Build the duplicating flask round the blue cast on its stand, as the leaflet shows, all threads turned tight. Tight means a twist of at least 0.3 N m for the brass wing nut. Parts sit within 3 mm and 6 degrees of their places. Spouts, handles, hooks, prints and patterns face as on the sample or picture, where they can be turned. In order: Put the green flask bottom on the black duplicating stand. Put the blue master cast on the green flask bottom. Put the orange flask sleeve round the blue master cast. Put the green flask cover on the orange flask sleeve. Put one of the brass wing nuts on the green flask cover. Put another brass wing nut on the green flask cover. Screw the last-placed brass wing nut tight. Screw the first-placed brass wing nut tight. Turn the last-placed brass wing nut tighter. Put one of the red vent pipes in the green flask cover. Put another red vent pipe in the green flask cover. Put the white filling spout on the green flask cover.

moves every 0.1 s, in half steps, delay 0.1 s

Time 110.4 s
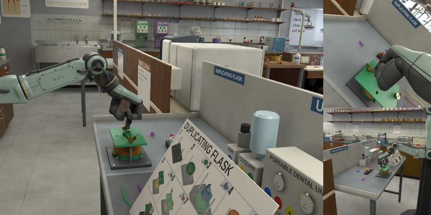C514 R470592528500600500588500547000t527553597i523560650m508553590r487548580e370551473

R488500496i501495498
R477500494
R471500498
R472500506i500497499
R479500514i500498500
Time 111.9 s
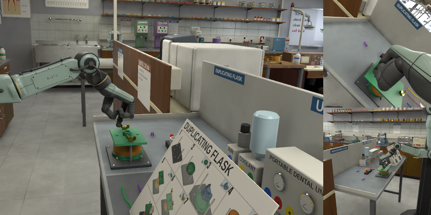C514 R463592533500600500588501547000t527552597i524554648m508553590r487548580e367550470

R513500523i500499500
R514500514
R509500507i499502501
hold
Ri499503501
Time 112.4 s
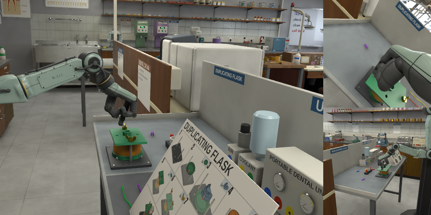C514 R465592536500600500588501547000t527552597i524553647m508553590r487548580e370551472

Ri499504502
R502500501
R492500491i499506502
R485500480i499505502
R488502470
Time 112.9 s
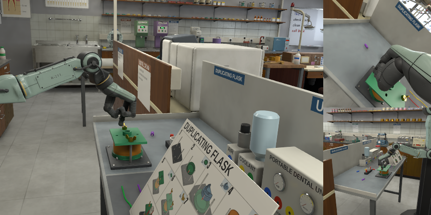C514 R463592534500600500588500547000t527553597i523558649m508553590r487548580e368551470

R499500463i500501500
R515500466i500499500
R530500475
R539500490i500499500
R539500503
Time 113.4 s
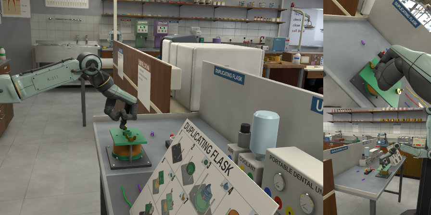C514 R468592527499600500588500547000t527553597i524555648m508553590r487548580e367551472

R533500519i500502501
R524500531i499503501
R509500537i499504501
R494500539
R484500530
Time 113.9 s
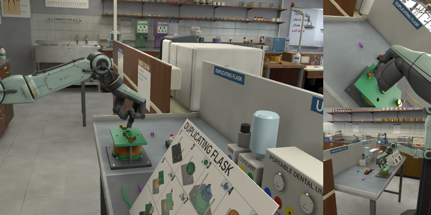C514 R472592534500600500588501547000t527553597i523557649m508553590r487548580e374551475

R481500518i500501501
R487500507
Ri500497499
Ri500499500
hold
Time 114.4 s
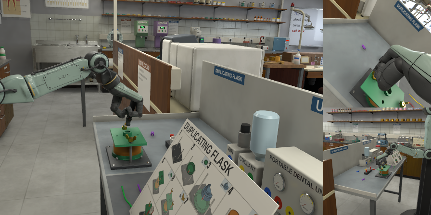C514 R470592536500600500588500547000t527553597i523559649m508553590r487548580e374551474

hold
R497500500i500499500
R499498502
R506484502i500497499
R512470497500498500500
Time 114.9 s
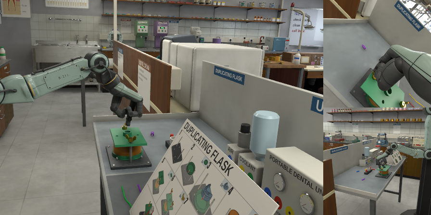C514 R470590537500600500588500547000t527553597i523559649m508553590r487548580e374551475

R514470476500488500500i500498499
R513480452500476500500
R514490437500468500500
R515496433500466500500i500502501
R515500433500468500500
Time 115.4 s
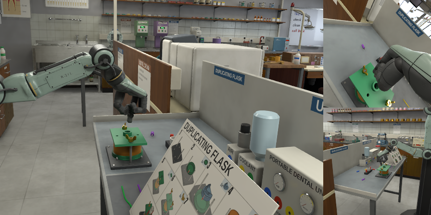C514 R474586524500600500575500566000t527552597i523556648m508553590r487548580e375551477

R515502433500468500500
R515500433500466500500i500501500
R514500434497468500500
R515506440497472500500
R510510452499476502500
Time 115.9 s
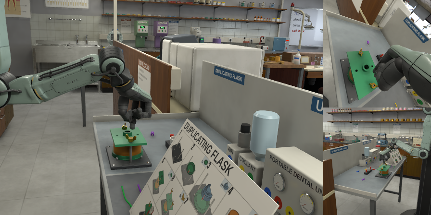C514 R478586507501600500555499584000t527552597i524557649m508553590r487548580e381552478

R506520474499486502500
R503526492
R500518500
hold
hold
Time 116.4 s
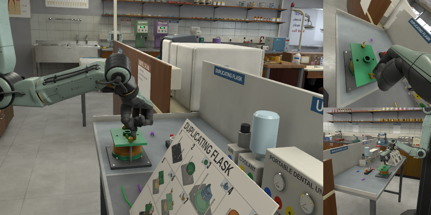C514 R479590502500600500547500588000t527552597i524557649m508553590r487548580e385551478

hold
R512500489500498500500
R523500477
R519500469
R506500464
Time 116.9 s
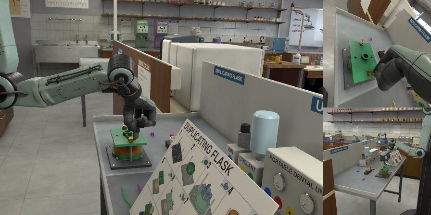C514 R482590499500600500546500589000t527552597i524557649m508553590r487548580e388551477

R488500467
R472500475
R463500489
R460500502
R464500517i499502501
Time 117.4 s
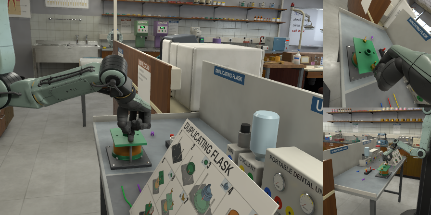C514 R475590493500600500547500589000t527552597i524557649m508553590r487548580e383551477

R470500528
R484502536
R502502540
R518500535
R531500525
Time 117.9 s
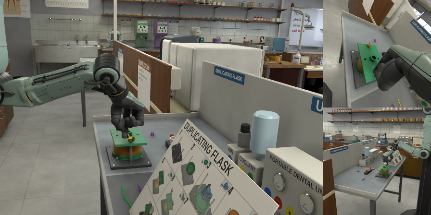C514 R472591501500600500546500589000t527553597i523557649m508553590r487548580e379552478

R539500508
R541500494
R535500479i499503501
R525500469
R511500463
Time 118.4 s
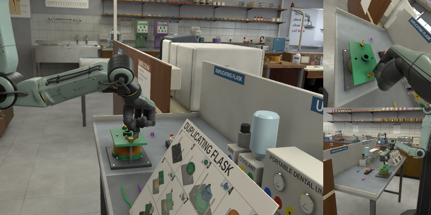C514 R481591500500600500546500589000t527553597i523559649m508553590r487548580e388551477

R497500462
R479500468i500498499
R465500480i500497499
R459500493i500497499
R460500509i501495499
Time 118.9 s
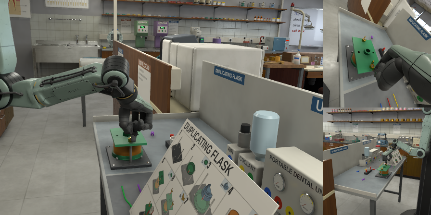C514 R477591493500600500547500589000t527553597i522562650m508553590r487548580e384551477

R466502524i501493498
R475502534i501496499
R493500538i500498499
R509500537
R525500530i499500500
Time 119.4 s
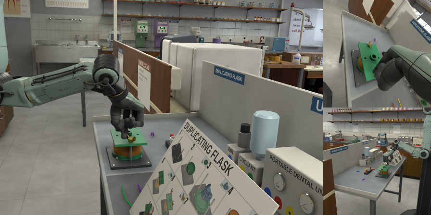C514 R472591501500600500546500589000t527552597i524555648m508553590r487548580e379552478

R536500519i500501500
R540500504
R540500488i499503501
R531500474i499505502
R519500464
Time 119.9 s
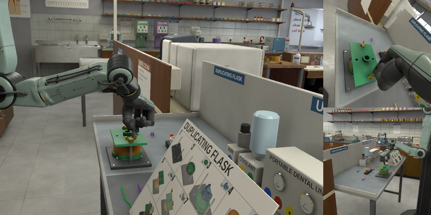C514 R481591502500600500546500589000t527553597i523556648m508553590r487548580e387551477

R504500460
R489500463
R472500475
R462502487
R467502499
